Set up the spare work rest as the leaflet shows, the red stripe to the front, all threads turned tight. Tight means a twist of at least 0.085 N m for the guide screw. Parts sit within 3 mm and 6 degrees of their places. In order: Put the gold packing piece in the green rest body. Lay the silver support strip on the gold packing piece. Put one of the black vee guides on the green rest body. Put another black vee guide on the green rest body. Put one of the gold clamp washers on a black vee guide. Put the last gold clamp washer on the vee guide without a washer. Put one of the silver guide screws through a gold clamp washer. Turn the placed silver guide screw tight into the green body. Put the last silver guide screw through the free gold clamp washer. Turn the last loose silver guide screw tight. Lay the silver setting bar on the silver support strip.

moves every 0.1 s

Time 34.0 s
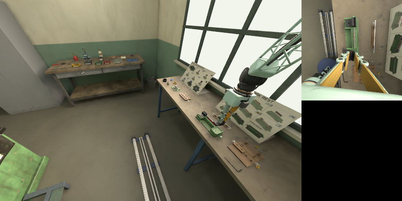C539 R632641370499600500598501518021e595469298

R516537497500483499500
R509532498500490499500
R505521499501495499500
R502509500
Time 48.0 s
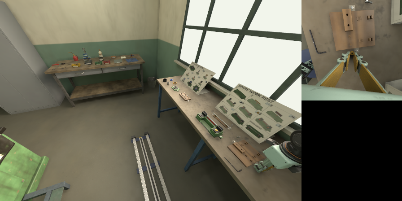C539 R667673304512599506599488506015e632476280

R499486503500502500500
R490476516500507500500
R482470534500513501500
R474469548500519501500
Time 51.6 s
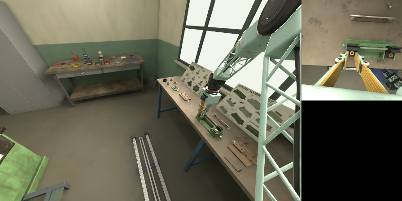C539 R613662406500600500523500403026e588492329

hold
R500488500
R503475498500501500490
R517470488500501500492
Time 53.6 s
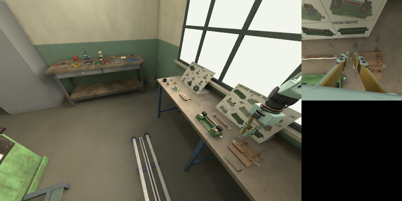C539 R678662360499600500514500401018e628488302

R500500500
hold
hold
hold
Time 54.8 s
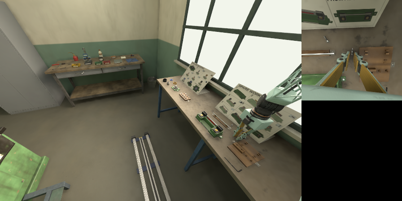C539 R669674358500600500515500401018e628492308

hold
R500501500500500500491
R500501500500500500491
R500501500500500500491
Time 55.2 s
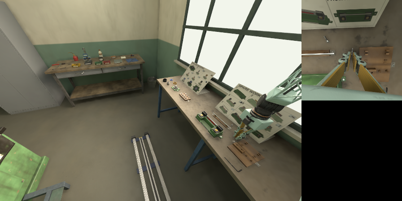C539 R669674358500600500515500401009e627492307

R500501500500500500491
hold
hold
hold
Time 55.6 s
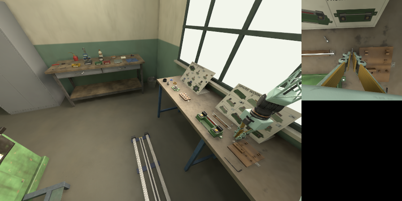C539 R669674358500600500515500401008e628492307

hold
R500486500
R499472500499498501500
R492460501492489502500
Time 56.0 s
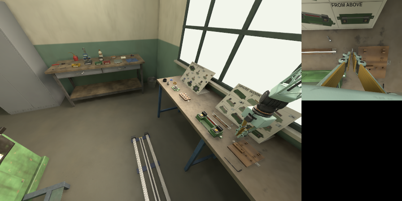C539 R668666359500600499518499402008e625488305

R487459502484477503500
R482460503477468503500
R479463503473463503500
R477470504470460502500
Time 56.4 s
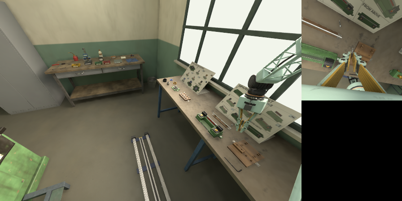C539 R660649359503595469563474427008e614487311

R477475503469460501500
R478480503469460499500
R478484504469460498500
R477487504469460497500
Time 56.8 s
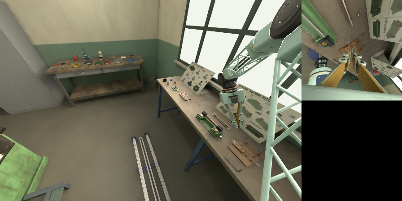C539 R651640361531576442589456490008e597494328

R477491504469460496500
R476495505470460494500
R476499506472460493500
R476503505473459492500
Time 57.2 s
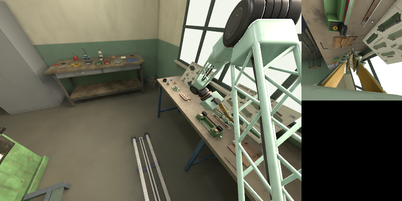C539 R641638363570547446571461559008e574501340

R476507505473459491500
R475512506474459489500
R475518507476460489500
R477526506479463490500
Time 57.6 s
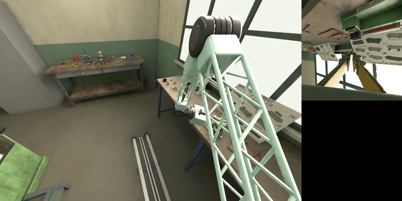C539 R630644365597520487517484597008e551511349

R480530504483469491500
R486527503489478493500
R491520502493486496500
R496511501
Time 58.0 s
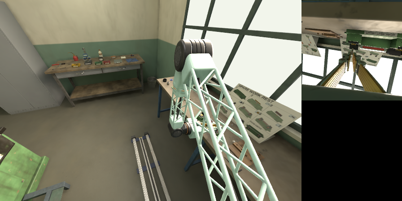C539 R625654366599510514486499599008e541528359

hold
hold
R501500500500500501500
hold
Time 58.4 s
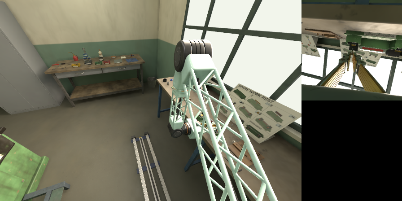C539 R625655366598511514486500599008e541528359

hold
hold
hold
hold
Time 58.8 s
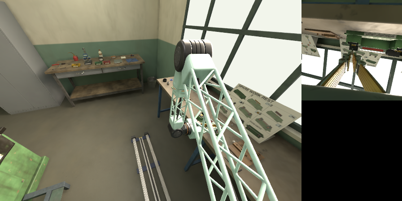C539 R625655366598511514486500599008e541528359

R500504501501500500500
R500508501502500500500
R500508500
R499506499
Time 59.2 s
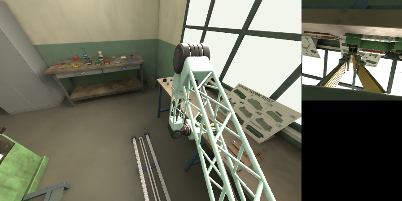C539 R625658367598511514486498599008e541531360

R499504500
hold
hold
hold
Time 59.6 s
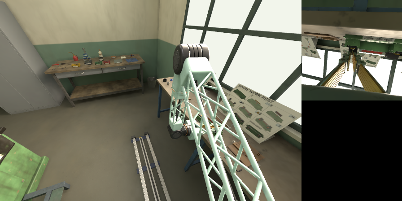C539 R624659367598511515486498599008e541532361

R500501500
R501502500
R500506500
R500509500
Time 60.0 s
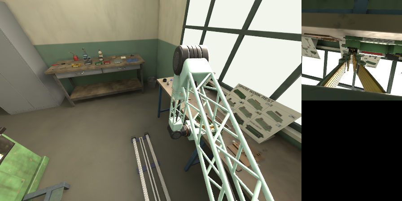C539 R625661367598511515486498599008e541533361

R500507500
hold
hold
R500500500500500500510
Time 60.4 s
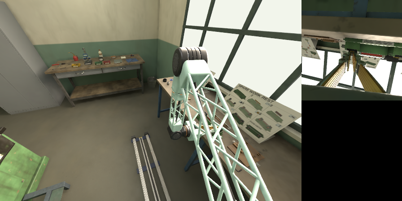C539 R625662367598511515485498599008e541535362

R500500500500500500509
hold
hold
hold
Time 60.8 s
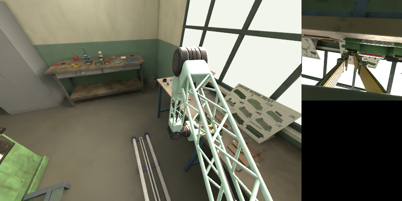C539 R625662367598511515485498599018e541535362

hold
R500493500
R500487500501503501500
R501486498504515505497
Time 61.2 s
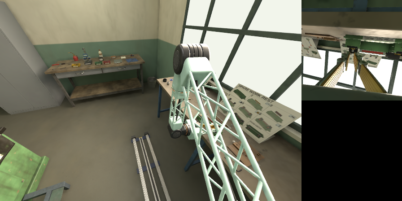C539 R625658366599512511490497599017e541532361

R502488498506528509500
R502491498510535514500
R502493498513537516500
R502494499516537517500
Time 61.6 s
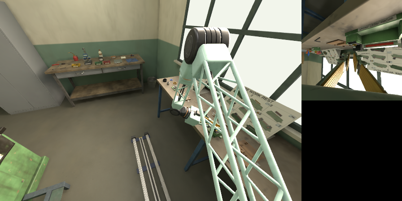C539 R625655365591529470535485593014e549518354

R502495499519538518500
R502495498522538518500
R503496498525537518500
R502497499528536516500
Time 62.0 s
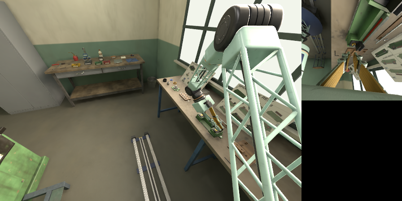C539 R626652365549566443586476546014e570505344

R503497499530535515500
R502498499531535513500
R503498499533534512500
R502499501533533509500
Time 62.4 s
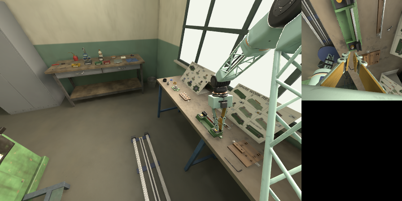C539 R626652364512593465598483488014e588487324

R502499500533532507500
R502500500528526505500
R503499499521519503500
R502500501513511502500
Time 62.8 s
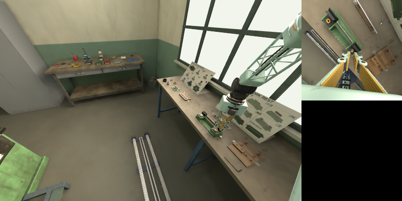C539 R627652365501600497588498452014e595474305

hold
R500500500501501501500
hold
hold
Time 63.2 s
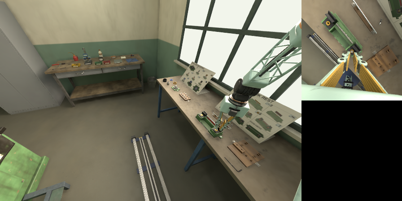C539 R627652365500600500587499450014e596472303

hold
hold
hold
hold
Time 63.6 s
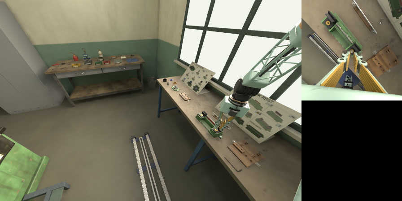C539 R627652365500600500587500450014e596472303

hold
R500509499
R500517499
R500519500
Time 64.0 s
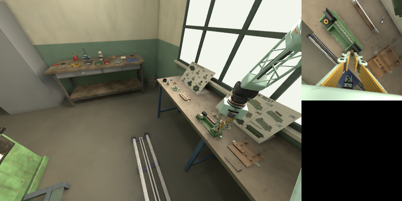C539 R627656364500600499587500450014e597474305

R500515500
R500509500
hold
hold
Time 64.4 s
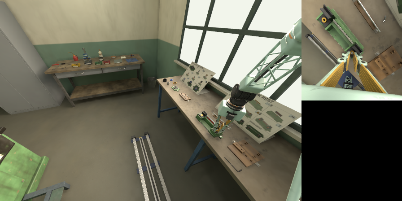C539 R627660364500600499587500450014e599477308

hold
hold
hold
R500500500500500500485
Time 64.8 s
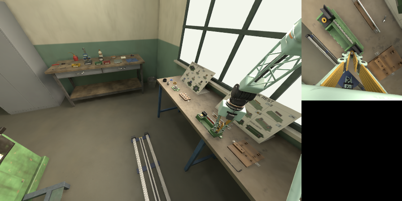C539 R627660364500600500587500450014e598477308

hold
hold
hold
hold
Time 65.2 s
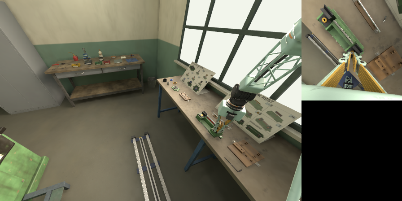C539 R627660364500600500587500451008e598477308

hold
hold
hold
R500500500500508500500
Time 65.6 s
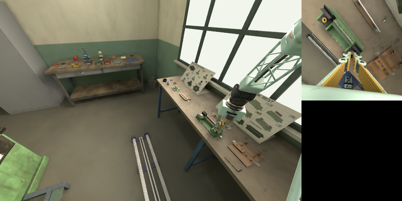C539 R627660364500600500586500449008e598477308

R499500501500518500500
R498500502500528500500
R498500503500535500500
R498500503501538501500
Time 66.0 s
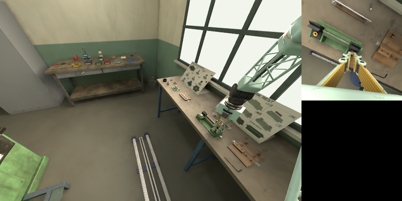C539 R626660365500600499555499417008e598477308

R499500503501539501500
R500500504501539500500
R500500504500539499500
R500500504501539500500
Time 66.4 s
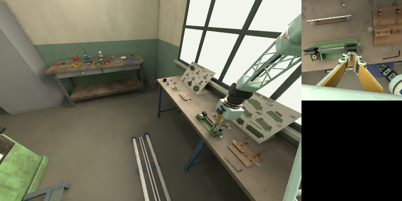C539 R626660367501600499506499400008e597478309

R501500504501540501500
R502500503501537500500
R502500502500529499500
R501500501501515499510
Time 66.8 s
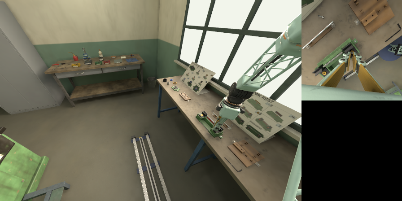C539 R626660369500600499452499413008e598478310

R500500499501497500504
R500500498500481500500
R499500497500468500500
R499500496500461500500
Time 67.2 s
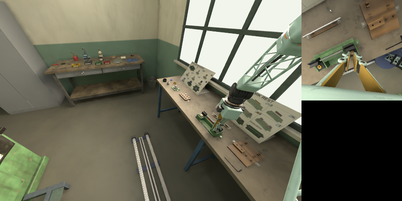C539 R626660368499600500483500401013e598478309

R499500495500459500500
R501500496500460500500
R501500496500460500500
R501500496500460500500
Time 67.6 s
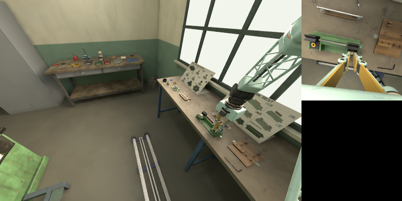C539 R626660366500600500544500410013e598477308

R502500496500460500500
R503500497500460500500
R504500498500462500500
R503500498500469500500
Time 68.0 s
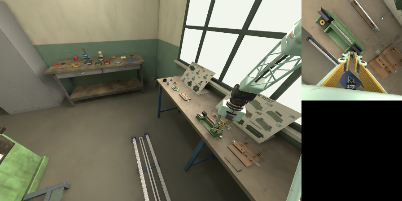C539 R627661364500600500587500450013e599477308

R502500499500480500487
R500500500500499500500
R499500501500517500500
R498500502500530500500
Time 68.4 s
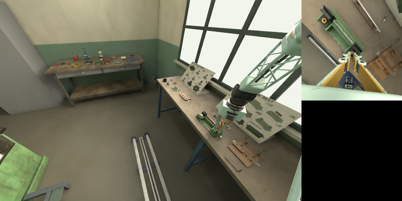C539 R627660365500600500583500445008e599477308

R497500503500537500500
R497500503500540500500
R498500504500541500500
R499500504501540501500
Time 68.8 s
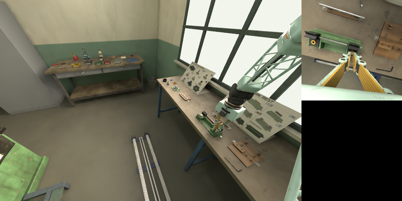C539 R626660366500600499536499407008e597477309

R499500504501540501500
R500500504501540500500
R501500504501540499500
R501500504501539500500
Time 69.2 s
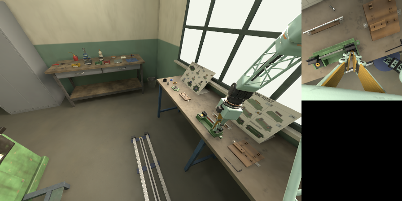C539 R626661368500600499476499403008e597478310

R502500503501533500500
R502500502501524500500
R501500501501513499500
hold
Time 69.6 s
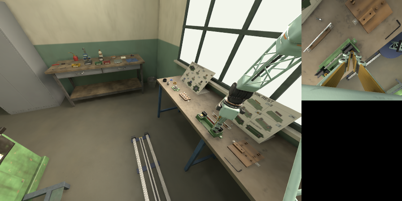C539 R626661369500600500447500415008e598478310

hold
R500500499500491500510
R500500498500481500504
R500500497500471500500
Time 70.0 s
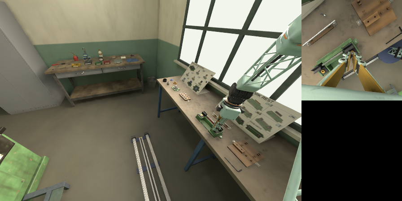C539 R626660368500600500465500406012e598478310

R499500496500463500500
R499500495500460500500
R500500495500459500500
R501500496500460500500
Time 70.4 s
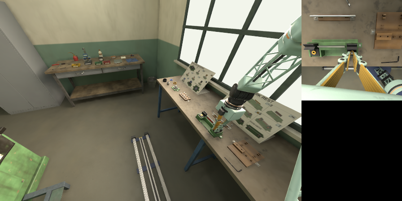C539 R626661366500600500525500403012e598477309

R501499497500460500500
R502499496499460500500
R503500497499460500500
R503501498500461500500
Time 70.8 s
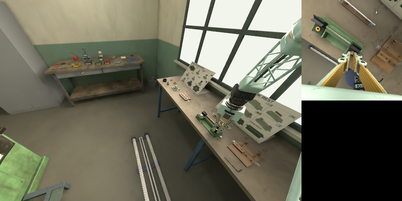C539 R627660365500600500577500436012e598477308

R503500498500467500500
R502499498500475500487
R501500500500493500500
R499500500500512500500
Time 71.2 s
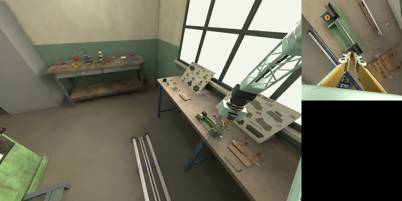C539 R627660364500600500590500456009e599477308

R498500502500527500500
R497500502500536500500
R498500503500540500500
R498500504500540500500
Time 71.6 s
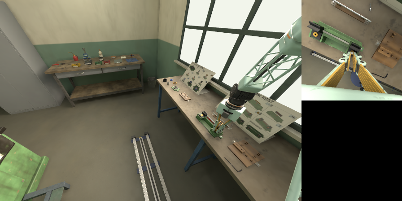C539 R626660365500600499554499416008e598477308

R499500504500540500500
R499500504501540500500
R500500504501540500500
R501500504501540500500
